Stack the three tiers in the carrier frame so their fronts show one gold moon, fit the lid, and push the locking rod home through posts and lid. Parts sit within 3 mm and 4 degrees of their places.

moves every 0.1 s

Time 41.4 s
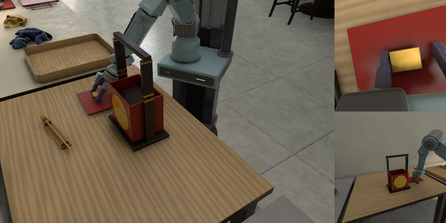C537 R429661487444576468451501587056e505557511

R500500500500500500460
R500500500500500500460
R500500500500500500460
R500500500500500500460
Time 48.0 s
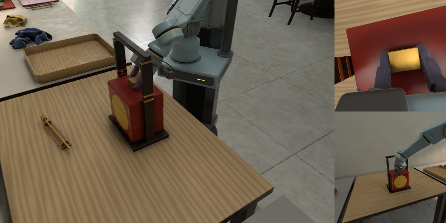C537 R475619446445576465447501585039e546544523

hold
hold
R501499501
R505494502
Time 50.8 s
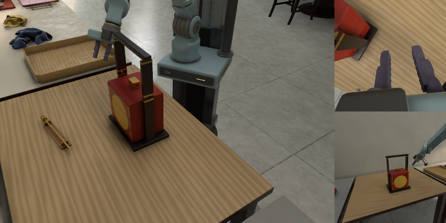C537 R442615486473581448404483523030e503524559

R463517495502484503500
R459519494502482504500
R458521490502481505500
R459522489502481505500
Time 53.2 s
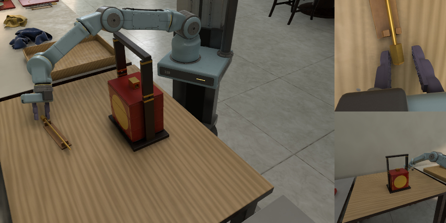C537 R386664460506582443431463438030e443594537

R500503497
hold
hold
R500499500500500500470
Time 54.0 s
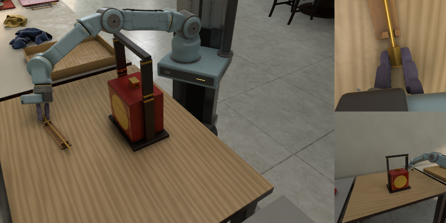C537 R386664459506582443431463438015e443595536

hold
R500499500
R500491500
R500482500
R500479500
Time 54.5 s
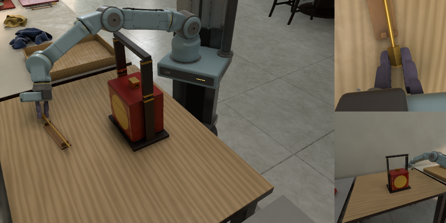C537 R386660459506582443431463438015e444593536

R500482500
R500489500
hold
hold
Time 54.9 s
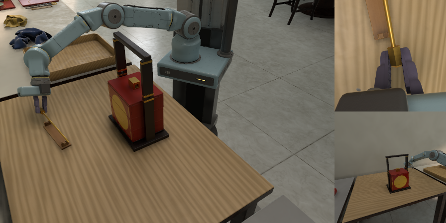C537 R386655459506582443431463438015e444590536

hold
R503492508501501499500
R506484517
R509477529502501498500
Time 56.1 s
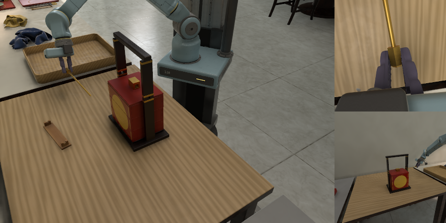C537 R405634502515587453421482442015e457551561

R532482539505502493500
R533482538505503493500
R534481537504503494500
R533480534504502494500
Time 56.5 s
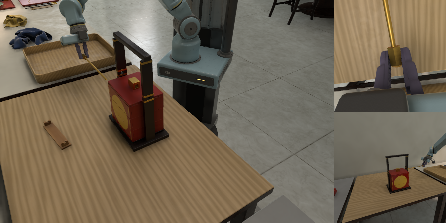C537 R420626518521588458417493445015e468538570

R532481529503502495500
R527486519502502496500
R520490509502501497500
R510495503
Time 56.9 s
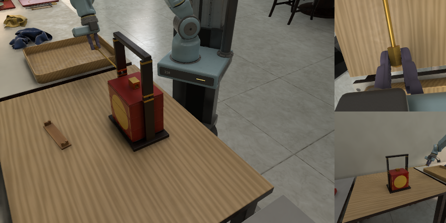C537 R430621525524589460416499446015e478531575

R503498501500500499500
hold
hold
R503500494
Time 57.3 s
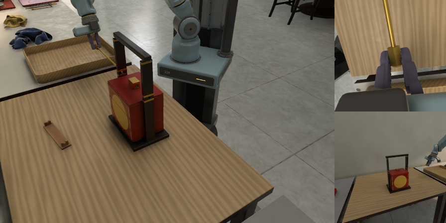C537 R430621525525588460416499446015e479530575

R506500489
R508500488
R507499489
R506499489
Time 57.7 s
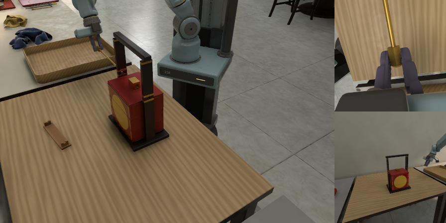C537 R433621521525588460416499446015e480530573

R506500490
R505500493
hold
R501500498
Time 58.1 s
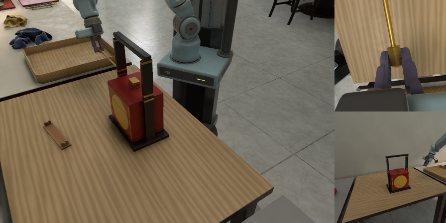C537 R435621518525588460415499447015e480530572

hold
R502500497
R507500490
R512500481
R516500474
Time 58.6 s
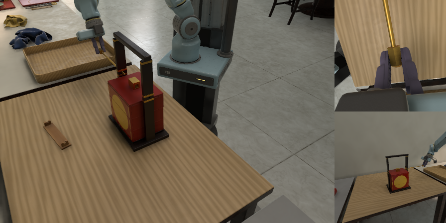C537 R438621514525588460416499447015e481530571

R518500471
R520500470
R520500470
R520500470
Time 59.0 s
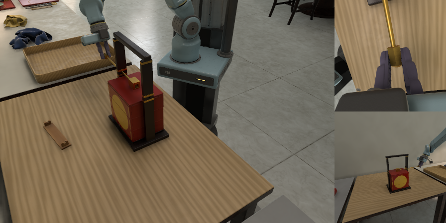C537 R445621502524588460415499447015e483530566

R519500470
R520501470
R519501470500500500500
R518500472
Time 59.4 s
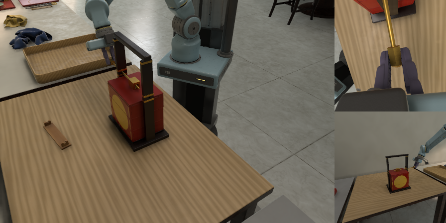C537 R452620490524588460415499447015e485530561

R517500475e507502485
R514501479
R512501481
R511501484
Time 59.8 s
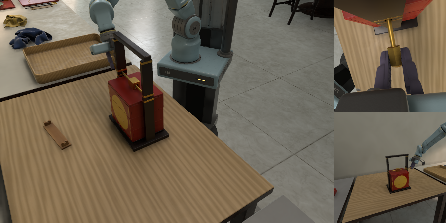C537 R457621482524588460415499447015e487531556

R510501485
R507501490
hold
hold
hold
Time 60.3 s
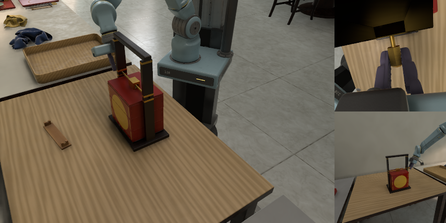C537 R459621480524588460415499447015e488531554

R503500496
R504500494
R505501493
R505501492
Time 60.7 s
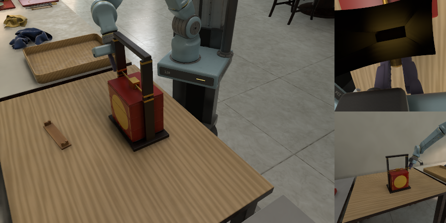C537 R460621478524588460415499447015e488532553

R505501492
R505501493
hold
R502501497
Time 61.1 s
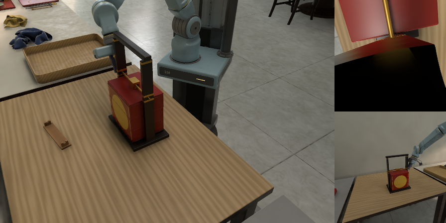C537 R461621476524588460415499447015e489532552

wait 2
R501501499
R500501500500499500519
hold
R501501500500500500500
R500500500
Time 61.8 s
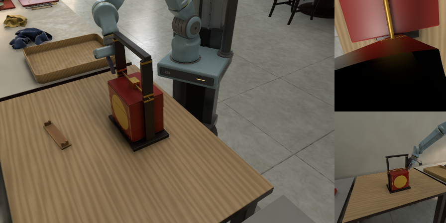C537 R461621476524588460416499446027e489532552

hold
hold
R500499501500500500526
R500495505
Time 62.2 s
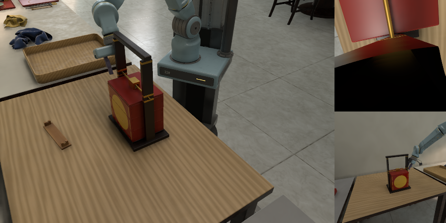C537 R461621476524588460415499447036e489532552

R498490510
R493481517
R488474521
R486471524
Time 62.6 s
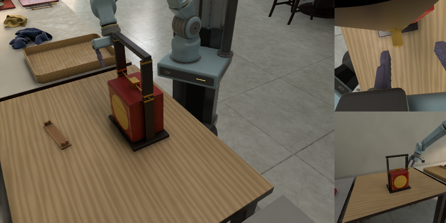C537 R459615482524588460415499447060e491529558

R485471523
R488476519
R492484514
R496492507
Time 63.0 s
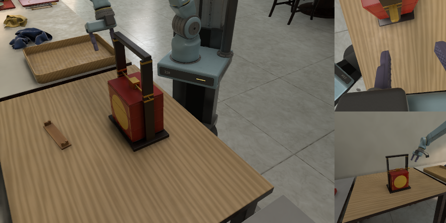C537 R453603492524588460415499447060e494526565

hold
hold
hold
hold
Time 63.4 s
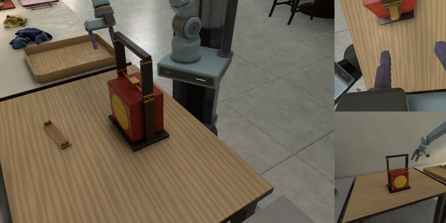C537 R453602492524588460415499447060e494526565

hold
hold
hold
hold
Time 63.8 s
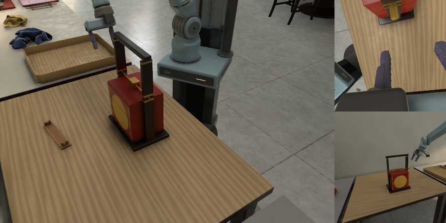C537 R453602492524588460415499447060e494526565

done
